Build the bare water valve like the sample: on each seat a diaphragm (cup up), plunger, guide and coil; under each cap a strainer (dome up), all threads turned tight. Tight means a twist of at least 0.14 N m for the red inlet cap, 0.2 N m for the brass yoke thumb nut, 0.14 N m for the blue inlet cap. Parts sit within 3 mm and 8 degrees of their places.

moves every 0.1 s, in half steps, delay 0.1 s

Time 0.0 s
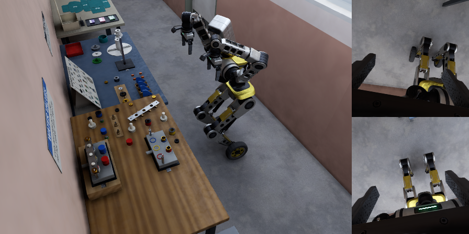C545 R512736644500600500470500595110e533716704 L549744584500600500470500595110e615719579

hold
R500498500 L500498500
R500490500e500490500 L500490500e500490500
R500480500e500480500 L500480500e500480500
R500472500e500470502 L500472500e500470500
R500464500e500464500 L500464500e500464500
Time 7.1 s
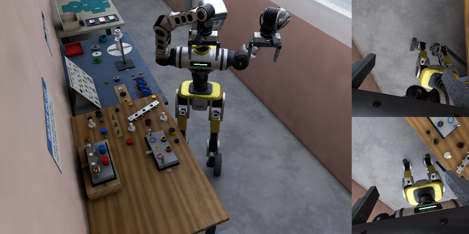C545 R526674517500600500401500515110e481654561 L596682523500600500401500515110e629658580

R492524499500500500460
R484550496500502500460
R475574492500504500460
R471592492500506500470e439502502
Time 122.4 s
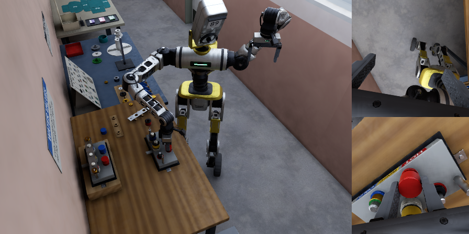C545 R480793486500600500496500400040e433719537 L596682523500600500401500515110e629658580

hold
hold
R500502498500482500500
R500500498500438500500
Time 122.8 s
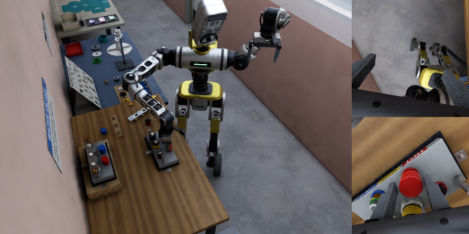C545 R480793486500600500501500400044e433719537 L596682523500600500401500515110e629658580

R502500500500404500500e500498498
R500500500500394500500
R500500500500392500500
R500500500500390500500
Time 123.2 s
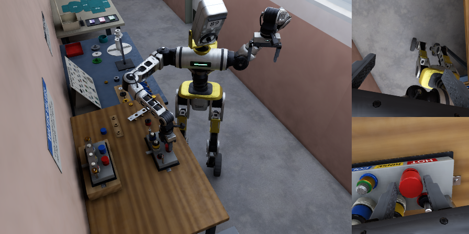C545 R480793486500600500563500422044e433719537 L596682523500600500401500515110e629658580

R500500500500390500500
R500502500500392500500
R500502500500392500500e500496500
R500500500500390500500
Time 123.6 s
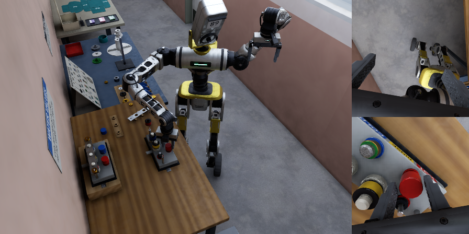C545 R480794486500600500600500494044e433720537 L596682523500600500401500515110e629658580

R500500500500390500500
R500500500500392500500
R500500500500392500500
R500500500500392500500
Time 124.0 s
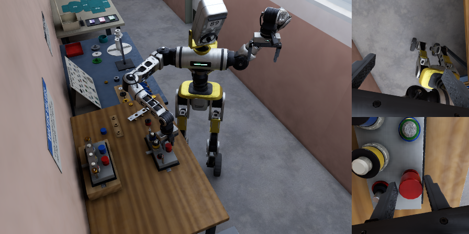C545 R480793486500600500571500570044e433720537 L596682523500600500401500515110e629658580

R500500500500390500500
R498500500500390500500
R500500500500392500500e500496500
R500500500500392500500
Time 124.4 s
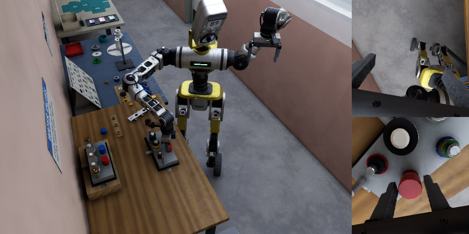C545 R480794486500600500495500600044e433720537 L596682523500600500401500515110e629658580

R500500500500390500500
R500500500500390500500
R500500500500392500500
R500500500500392500500
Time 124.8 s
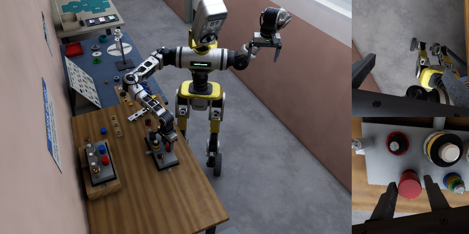C545 R480794486500600500417500555044e433721538 L596682523500600500401500515110e629658580

R500500500500392500500e498496502
R500500500500390500500
R500498500500408500500
R500500500500452500500
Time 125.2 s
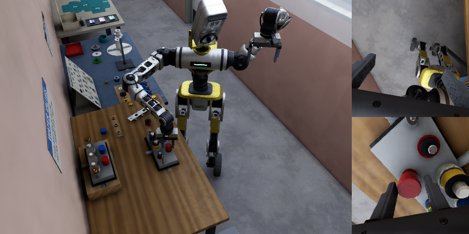C545 R480793486500600500401500487044e433720538 L596682523500600500401500515110e629658580

R500502500500486500500
hold
R500500500500500500485
hold
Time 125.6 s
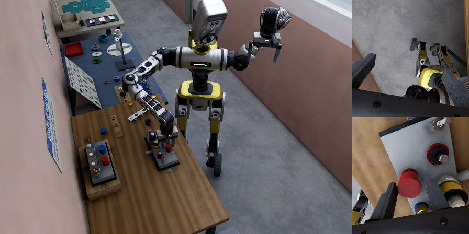C545 R480794486500600500403500474039e433721538 L596682523500600500401500515110e629658580

hold
hold
R498500500500518500493
R498500500500556500504
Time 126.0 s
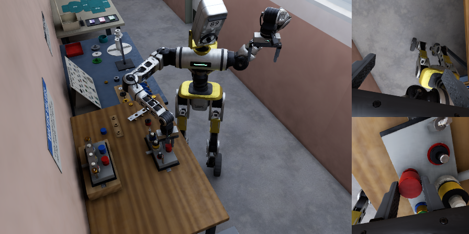C545 R480794486500600500402500479035e433721538 L596682523500600500401500515110e629658580

R498500500500588500500
R498500500500600500500e500494500
R498500500500602500500
R498500500500602500500
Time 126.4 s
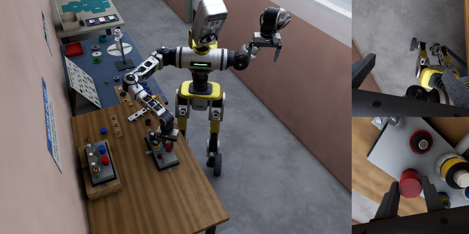C545 R480794486500600500417500556035e433720537 L596682523500600500401500515110e629658580

R498500500500602500500
R498500500500602500500
R496500499500602500500
R496500499500604500500e498494502
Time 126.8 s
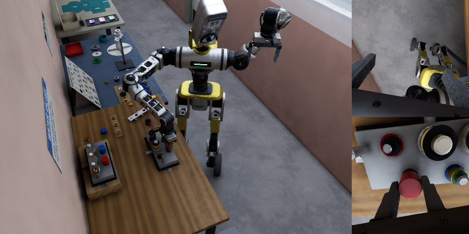C545 R481794486500600500470500595035e433721537 L596682523500600500401500515110e629658580

R496498501500604500500
R496498501500602500500
R496498501500602500500
R496498501500602500500
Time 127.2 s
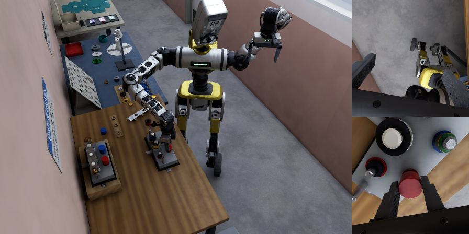C545 R481794486500600500545500589035e433720537 L596682523500600500401500515110e629658580

R496498501500602500500e500492498
R498498502500602500500
R498498502500602500500
R498498502500602500500
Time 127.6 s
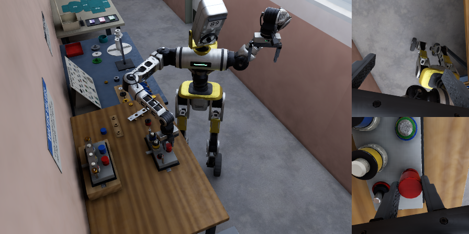C545 R480794486500600500595500532035e433720537 L596682523500600500401500515110e629658580

R497498504500604500500
R497498504500604498500
R498498502500602498500
R498498502502602500500
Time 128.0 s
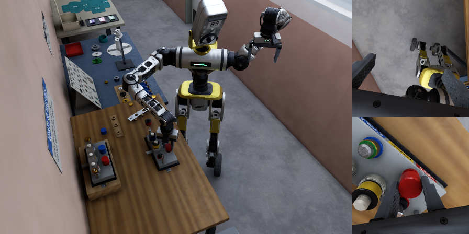C545 R480794486500600499590500457035e433720537 L596682523500600500401500515110e629658580

R500498502502602498500e500494500
R500498502500602498500
R500498502500602500500
R500498502500602500500
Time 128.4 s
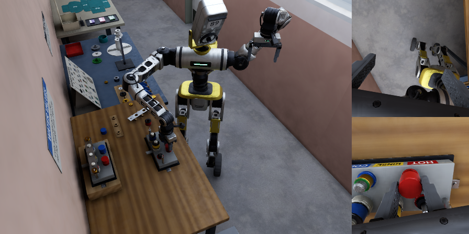C545 R480794486500600500525500403035e433719537 L596682523500600500401500515110e629658580

R500498502500586500500
R500498502500546500500
hold
hold
